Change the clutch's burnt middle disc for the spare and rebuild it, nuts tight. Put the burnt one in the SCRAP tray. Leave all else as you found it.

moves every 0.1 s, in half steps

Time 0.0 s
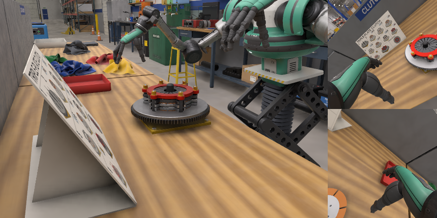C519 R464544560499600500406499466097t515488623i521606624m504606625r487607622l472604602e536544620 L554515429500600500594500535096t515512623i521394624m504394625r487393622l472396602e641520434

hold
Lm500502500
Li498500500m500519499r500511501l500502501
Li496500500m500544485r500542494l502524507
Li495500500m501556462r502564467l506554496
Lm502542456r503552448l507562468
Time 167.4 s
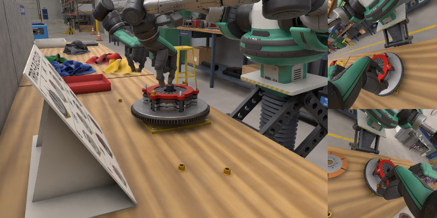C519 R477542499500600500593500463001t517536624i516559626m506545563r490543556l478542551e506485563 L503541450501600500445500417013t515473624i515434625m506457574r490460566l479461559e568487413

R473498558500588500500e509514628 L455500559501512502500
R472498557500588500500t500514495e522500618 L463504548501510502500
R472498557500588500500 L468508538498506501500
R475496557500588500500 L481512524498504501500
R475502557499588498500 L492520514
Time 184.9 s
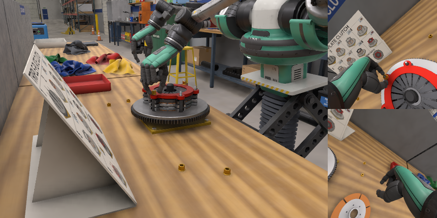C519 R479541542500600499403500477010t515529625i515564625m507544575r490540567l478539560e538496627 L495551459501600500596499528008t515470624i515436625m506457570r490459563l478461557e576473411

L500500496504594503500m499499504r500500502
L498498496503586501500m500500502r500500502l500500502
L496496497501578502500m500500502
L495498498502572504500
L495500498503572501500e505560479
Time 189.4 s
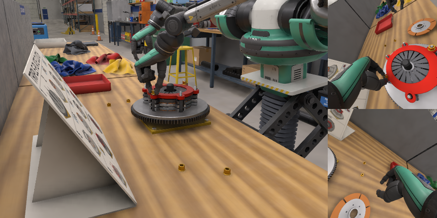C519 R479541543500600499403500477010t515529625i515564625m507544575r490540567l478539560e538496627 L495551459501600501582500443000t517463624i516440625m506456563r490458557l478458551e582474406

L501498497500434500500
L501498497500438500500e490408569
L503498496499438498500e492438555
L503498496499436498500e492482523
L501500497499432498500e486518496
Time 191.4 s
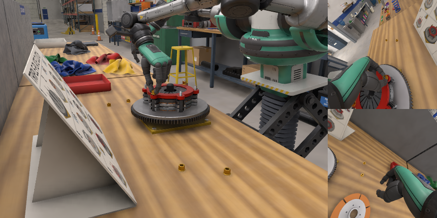C519 R479541542500600500403500477010t515529625i515564625m507544575r490540567l478539560e538496627 L495550461500600500429500570001t515464624i516442625m506455563r489457556l478458551e551486443

L503500501
hold
Lt502490497i501508497
L501500502500502500500t500498499i500502499
L501500502500506500500t500501500i500499500
L500500500500516500500t500501500i500499500
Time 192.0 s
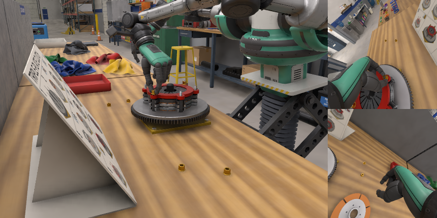C519 R479541542500600500403500477010t515529625i515564625m507544575r490540567l478539560e538496627 L496551461500600500431500573003t515466624i516440625m506455563r489457556l478458551e551485443

L500500500500532500500t500502500i500498500
L500498500500566500500t500502500i500498500
L499498498500594500500t500503500i500497500e524454464
L498498496500606500500
L500498496500606500500
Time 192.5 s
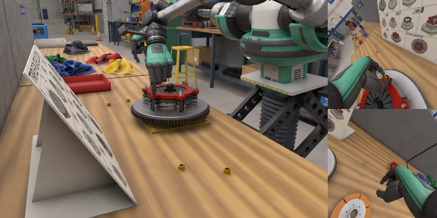C519 R479541542500600499403500477010t515529625i515564625m507544575r490540567l478539560e538496627 L495551460500600500497500600008t515469625i516437625m506455563r489457556l478458551e556478436

L500498496500606500500t500502500i499500500m500501503r500501502l500501501e545466436
L503500496500606500500t500501500m500501507r500502506l501502505
L503500496502606499500i499500500r500501504l500502504e558482427
L503500496503606501500r501503504l501502506
L502498495503604501500m500500502r501502504e567500427
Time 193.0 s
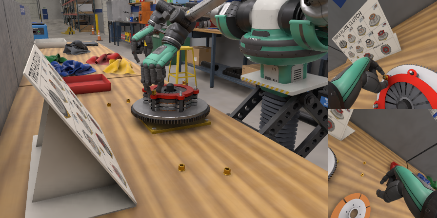C519 R479541542500600499403500477010t515529625i515564625m507544575r490540567l478539560e538496627 L495550459500600500582500558009t515470625i515436625m506457570r490460561l478461557e570472417

L503500496503600501500m500500502l501501504
L501498497502598504500m500500502r500500502e558518443
L498500496502594504500m500500502r500500502
R500500500 L498498496503584501500m500500502
L496498497503576501500m500500502r500499501
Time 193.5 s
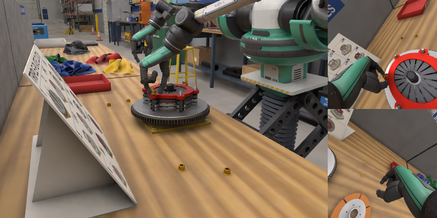C519 R479541542500600499403500477010t515529625i515564625m507544575r490540567l478539560e538496627 L495550459501600499597499476009t515470625i515436625m507457573r491461565l479461559e583476404

L495498498501572502500r499499501
L495500498501572502500e503564480
L497500499503574501500e491586484
Re499500498 L498502496500582500500
R500502500502500499500 L497504499500590500500
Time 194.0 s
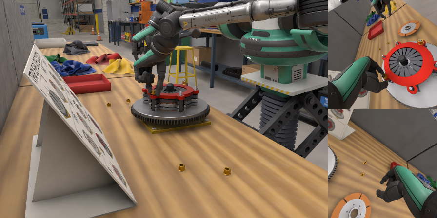C519 R479541542500600500403500477010t515529625i515564625m507544575r490540567l478539560e538496627 L495550459500600499558499418009t515470625i515436625m507457574r490460566l479461559e582492401

L496496505500596500500
L501504506499600498500
L500500504500604500500
L500500504500606500500e423510579
L500500504498608501500
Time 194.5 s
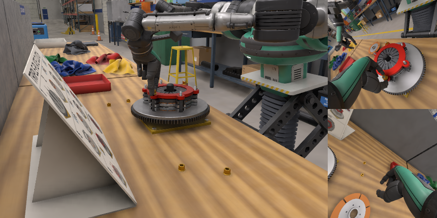C519 R479541542500600500403500477010t515529625i515564625m507544575r490540567l478539560e538495626 L495551460500600501468501405009t515470625i515436625m507457574r490460566l479461559e565500415

L500498504496608500500e427488604
L502500504496608500500
L501498502496606500500
L503498501496594500500e463470591
L502498499496584500500e478452576
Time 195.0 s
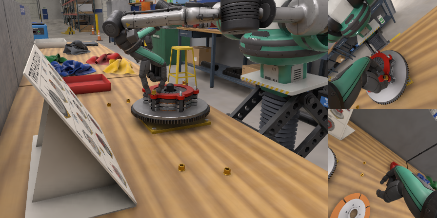C519 R479541542500600500403500477010t515529625i515564625m507544575r490540567l478539560e538495626 L495551461500600501405500468009t515470625i515436625m507457574r490460566l479461559e551497440

L499494494496566500500e489458559
L501498497497536499500
L501498497
hold
hold
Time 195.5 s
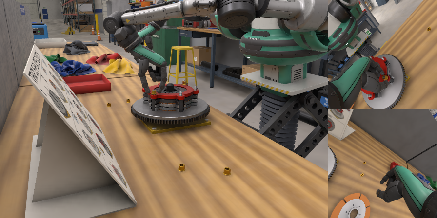C519 R479541542500600500403500477010t515529625i515564625m507544575r490540567l478539560e538496626 L495551460500600500400500491009t515470625i515436625m507457574r490460566l479461559e549492447

Lt500495500i501504500
L500498500498498501500i501505500
L500498500500496500500t500495500
L500500500500494500500t500495500i500505500
L500500500500486500500t500499500i500501500
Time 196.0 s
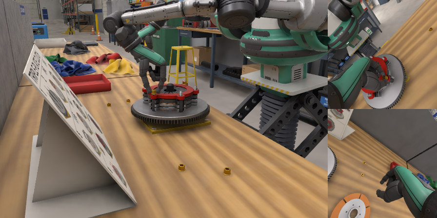C519 R479541542500600500403500477010t515529625i515564625m507544575r490540567l478539560e538496626 L495550461500600500401500487002t515465625i516440626m507457574r490460566l479461559e549492447

L500500500500472500500t500494498i500506498r500500499e504512482
L499500498500440500500t501489496i502511496m500500497r500500497l500500498
L501502497500408500500t501486495i502515495l501500497
L501500497503394501500m500500497r500500497
L501500497503392501500t502487496i502514495m500500497r500500497l501499497
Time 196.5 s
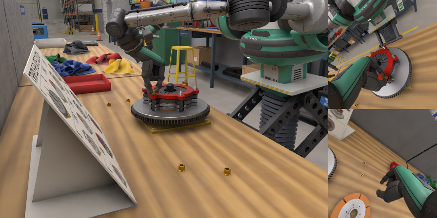C519 R479541542500600500403500477010t515529625i515564625m507544575r490540567l478539560e538496627 L495550460500600499432500426000t514464624i516441626m507457571r490460563l479461557e554493432

L500500496503392501500t503487496m500500497
L500500496503392501500m500500497r500500497l500500498e574476402
L500500496503394501500t503488496m500500497r500499497l500500498
L500500496503398501500
L500500496503402501500m500500497r500499497l500499498e570464445
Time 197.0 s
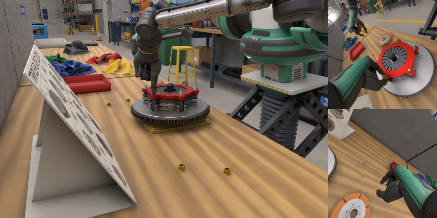C519 R479541542500600500403500477010t515529625i515564625m507544575r490540567l478539560e538495627 L495550460501600500521500402000t515463624i516441626m507456566r490459559l479460553e572488409

L499498494501408502500
L499498494501414502500
L501498493501420502500m500499498r500499499l500499499
L502498495501426502500e526440506
L501498497500430500500
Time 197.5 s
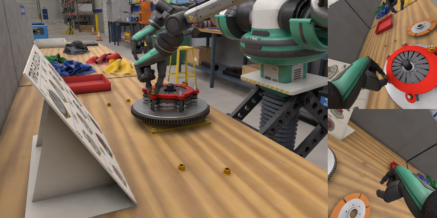C519 R479541543500600500403500477010t515529625i515564625m507544575r490540567l478539560e538495627 L495550460501600501582500443000t517463624i516441626m507455563r490458557l478459552e583474405

L501498497500434500500t499489496r500498499l500499499
L501498497498438501500e491402576
L502498495499440498500e490432565
L503500496499440498500e491474533
L503500496499438498500e489510501
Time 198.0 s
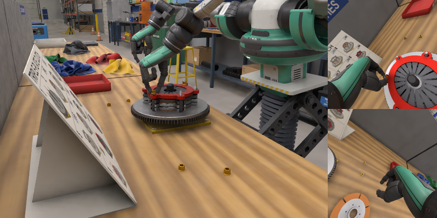C519 R479541543500600500403500477010t515529625i515564625m507544575r490540567l478539560e538495626 L495550460500600500600500496001t516464624i516441625m507455563r490457556l478458551e581456419

L501500497499428498500e478534489
L501502497499414498500e464546493
L499500498499406498500e452536517
L498500501499400498500
L498500501497396499500
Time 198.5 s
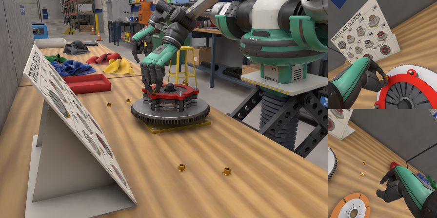C519 R479541542500600500403500477010t515529625i515564625m507544575r490540567l478539560e538496626 L495550460500600501571500571002t515466624i516443625m507455563r490457556l478458551e571464422

L497500504497394499500e437544551
L497500504499392498500e438562545
L498500501500392500500t504484495i502511496
L500502504499392498500
L502500504499392498500e461534562
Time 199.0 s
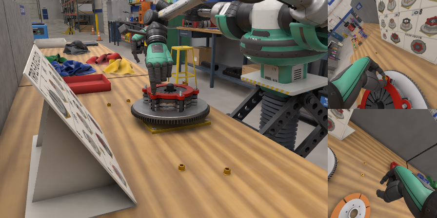C519 R479541542500600500403500477010t515529625i515564625m507544575r490540567l478539560e538496626 L495550460500600500480500598001t513465624i516442625m507455563r490457556l478458551e556476436

L502500504502390499500
L504498503501398502500e474552532
L504500503502436499500
L503498501502476499500t503487496i502513495
L501496502
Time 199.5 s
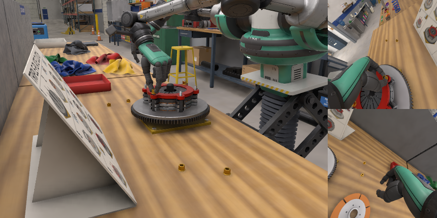C519 R479541542500600500403500477010t515529625i515564625m507544575r490540567l478539560e538495626 L495550461500600500429500570001t515465624i516442625m507455563r490457556l478458551e551485444

hold
hold
hold
Rt500498500i500503500 L502486499
L504472498500504500500
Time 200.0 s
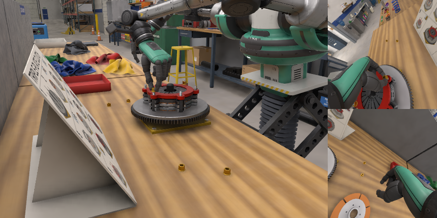C519 R479541542500600500403500477011t515528625i515565625m507544575r490540567l478539560e538495626 L496548461500600500429500571001t516465624i516442625m507455563r490457556l478458551e551484443

L509462491500518500500e516458487
R505498497 L514460481500536500500e525444475
R519498480500504500500 L523474467500558500500e538444449
R534498458500510500500 L529488457500578500500e549448432
R549502439500512500500e457456460 L535500451499588498500
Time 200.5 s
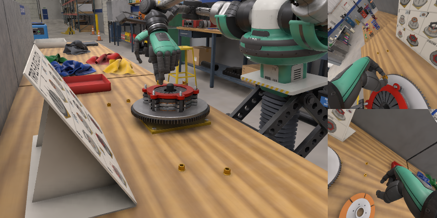C519 R484541537500600500402500482013t515527625i515566625m507544575r490540567l478539560e535493624 L501541453499600500471500596001t516465624i516442625m507455563r490457556l478458551e559472433

R557500425500514500500 L536500450499590498500
R561498421500516500500 L537500452502592499500
R565502419502516499500 L537500452502594499500
R565502419502516499500e439438399 L537500452500594500500
R565500419500516500500 L536500453500594500500
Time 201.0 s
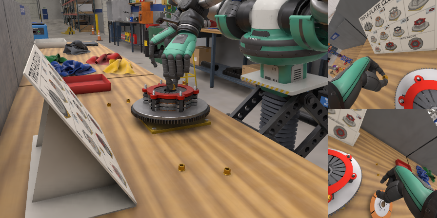C519 R500541516500600501400500496013t515527625i515566625m507544575r490540567l478539560e520478604 L510542440500600500554500584001t516465624i516442625m507455563r490457556l478458551e583467409

R566498420500516500500 L536500453501592502500
R564500421499516498500 L536498453501592502500
R558500427499516498500e478470386 L536498453501592502500
R552502437499514498500 L534500454501590502500
R541510450500510500500 L532500455501584502500
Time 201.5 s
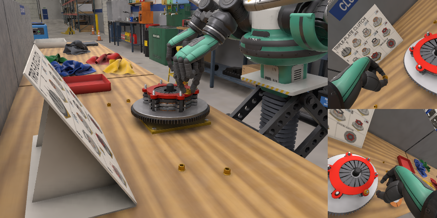C519 R516542497500600500401500510013t515527625i515566625m507544575r490540567l478539560e512469573 L519542427500600500599500516001t516465624i516442625m507455563r490457556l478458551e616481392

R532520462500508500500 L528498455501578502500
R519526473 L526498456500576500500
R512530484499502498500 L526502456500576500500e532540496
R506532494e497510481 L525512459500574500500
R502526499 L519542469501558502500
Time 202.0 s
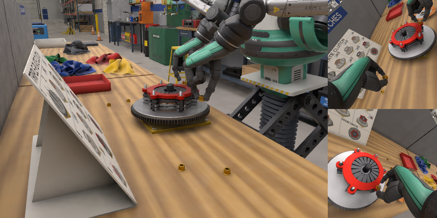C519 R520549492500600500401500513013t515527625i515566625m507544575r490540567l478539560e510471561 L526543416500600500587500450001t516465624i516442625m507455563r490457556l478458551e629493390

R500518500 L513568479501538502500
R501512502 L509586491499518498500
L503580496
L500572500
L502562499
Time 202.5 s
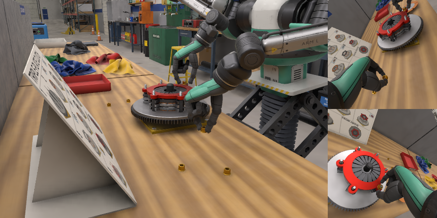C519 R520551492500600500401500513013t515527625i515566625m507544575r490540567l478539560e510472560 L528564414501600500580499440001t516465624i516442625m507455563r490457556l478458551e626496390

L502552499
L502544499
R500500500 L501534502
L501524502
L500512500
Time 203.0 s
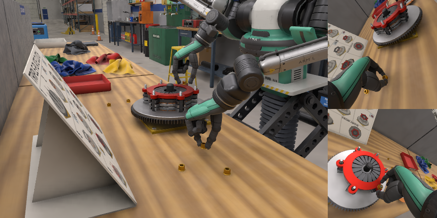C519 R520551492500600500401500513013t515527625i515566625m507544575r490540567l478539560e510472560 L528574414501600500580500440001t516465624i516442625m507455563r490457556l478458551e624498390

L500504500
hold
hold
R499500503t500504500i500497500 L500502500
R500500504t500506500i500495500 L500506500
Rt500506500i500495500 L500510500
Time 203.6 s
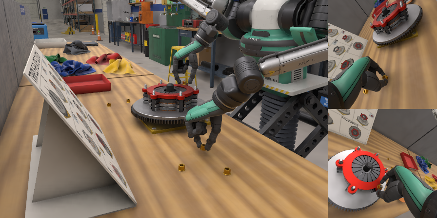C519 R520551492500600500401500513009t515530625i515564626m507544575r490540567l478539560e510472560 L528575414500600500580500440001t516465624i516442625m507455563r490457556l478458551e624498390

R498498501500498500500t500505500i500495500 L500510500
Rt500505500i501495500 L500508500
R500500500500494500500t500505500i501495500 L500508500
R501500502500488500500t500500499i501494500 Lt501486495
R501500502500480500500t500506498i500494498m500500499r500500499l501500499
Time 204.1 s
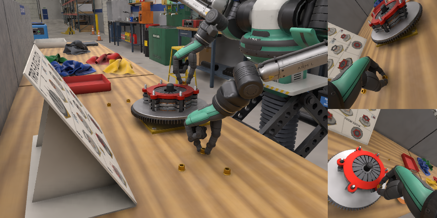C519 R520551492500600500400500508003t515534625i516559626m507544575r490540567l478539560e510472562 L528577414500600500580500440001t515465624i516442625m507455563r490457556l478458551e623499390

R500500500500468500500t501511496i502489496m500500497r500500497l501500497
R500500500500454500500t501516495i502486494
R501500502498442501500m500500497r500500497l501500497e504496562
R500498500498430501500i502486495m500500497r500500497l501500497
R498498501498420501500t501515495m500500497r500500497
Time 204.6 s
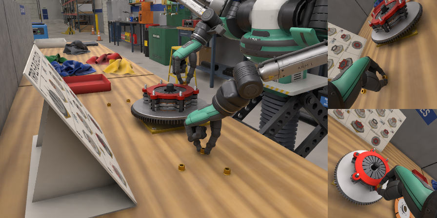C519 R520551492500600501407500463001t516535624i516558626m507544571r490540563l479539556e511472575 L528577414500600500580500440001t515464624i516442625m507455563r490457556l478458551e623498390

R498498501497416499500m500500497r500500497l500500498e515520594
R498498501497418499500m500500497r500500497l500500498
R498498501498420501500
R500498500500424500500t500515495m500500497r500501497l500501498e517512548
R499498498499430498500
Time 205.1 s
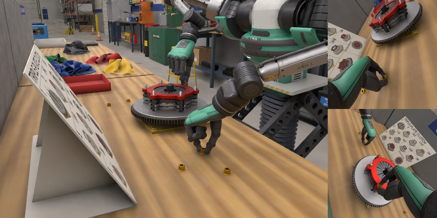C519 R520551492499600501456501410001t516536624i516558626m507544567r491540559l479539553e515477594 L528577414500600500580500440001t515464624i516442625m507455563r490457556l478458551e623498390

R497498499497432499500i503485494m500500497e511500519
R497498499497432499500
R497498499497430499500m500501498r499501499l500501499e491540505
R497498499499428498500
R497498499499424498500
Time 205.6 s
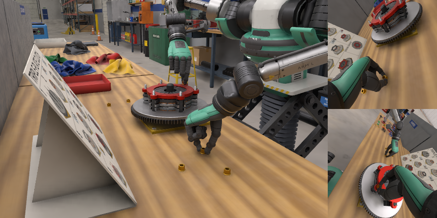C519 R520551492499600501519501402001t516536624i517558625m507545563r490541557l478541551e514483597 L528577414500600500580500440001t515464624i516442625m507455563r490457556l478458551e623498390

R499498498499418498500r500502499l500501499
R499498498499412498500
R499498498499406498500e471528436
R501498497500402500500
R501498497500398500500e476514411
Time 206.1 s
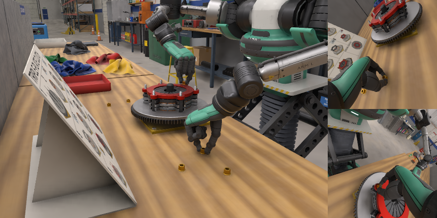C519 R520551492499600500585501447001t516536624i517559626m507545563r490543556l478542550e507492584 L528577414500600500580500440001t515464624i516442625m507455563r490457556l478458551e623499390

R501498497500396500500
R504498498502396499500e488506404
R504500498502394499500e495496404
R504498498502394499500e502488408
R504498498501394502500e506488416
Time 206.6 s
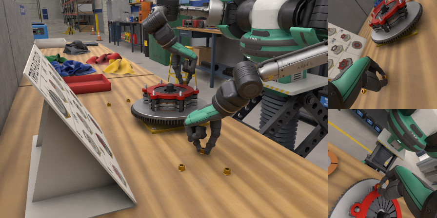C519 R520551492500600499592500538001t516536624i517559626m507545563r490543556l478542550e505492560 L527577414501600500580500440001t515464624i516442625m507455563r490457556l478458551e623498390

R504498500501394502500e510484428
R503498501501392502500e517460436
R503498501501400502500e518456446
R503498501503436501500
Rt502513496
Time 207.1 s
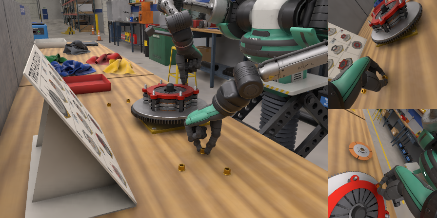C519 R520551492500600499532501595001t515536624i517559625m507545563r490543556l478542550e508485547 L528577414500600500580500440001t515464624i516442625m507455563r490457556l478458551e623498390

hold
hold
Rt501511497i501488496
R503500501500502500500t500504499i500496499 L500502500
R500500500500512500500t500499500i500501500
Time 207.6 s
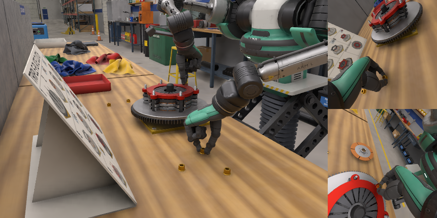C519 R520551492500600500532500595003t516535625i516559626m507545563r490543556l478542550e508485547 L527577414500600500580500440001t515464624i516442625m507455563r490457556l478458551e623498390

R500500500500528500500i500502500e498500505
R500500500500560500500t500499500i500502500
R497498499500590500500t500498500i500502500e490508540
R497500499502606499500t500496500i500503500e490504556
R498498501502610499500
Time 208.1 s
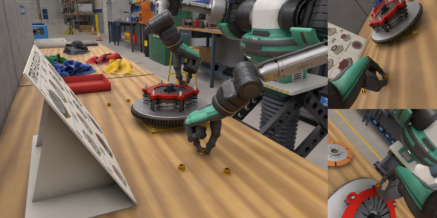C519 R520551492500600500586500552008t516531625i516563626m507545563r490543556l478542550e507486554 L527577414500600500580500440001t515464624i516442625m507455563r490457556l478458551e623498390

R498498501500608500500m500500501r500500501l500500501e493500579
R498498501500608500500i499501500m500499505r500499504l500498504
R498498501499608498500i499500500m500500506l501497504e506494593
R498498501499608498500r500498506l500499504
R498498501500606500500t499500500m499501504r500500504l500500502e521480591
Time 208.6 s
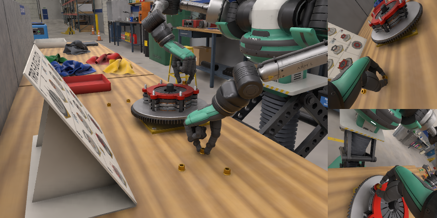C519 R520551492500600501590501457010t516530625i516564626m507545569r490541561l478540555e507485577 L527577414500600500580500440001t515464624i516442625m507455563r490457556l478458551e623498390

R501500502500606500500r500500504l500500502
R500498500498604501500r500500502e533462573
R502498499497598499500m500500502r500500502l501500502
R502496499497588499500e537434530
R502496499498578501500r500500502l500500502
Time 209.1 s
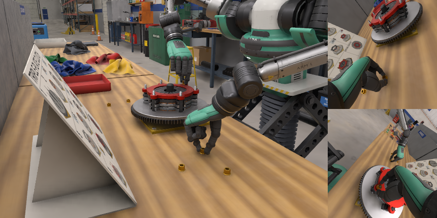C519 R520551492500600500524500403010t515530625i516564626m506545572r490541565l479540558e515474592 L527577414501600500580500440001t515464624i516442625m507455563r490457556l478458551e623499390

R502498499500566500500m500499501r500499501
R502500499500554500500r500499501
R500500500500544500500m500499501l501500501e544416451
R501500502502540499500m500499501e526454472
R503500501502540499500e499500498
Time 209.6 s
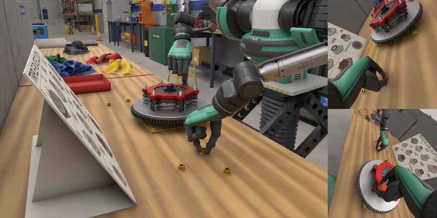C519 R520551492500600501479501402009t515530625i516564626m506544574r490540566l479539559e525453584 L527577414500600500580500440001t515464624i516442625m507455563r490457556l478458551e623498390

R501500502502558499500m500500501e470546521
R500500500500580500500e452574520
R496498500501594502500e454560482
R497498499501600502500
R501498497501602502500e483490402 L502502499
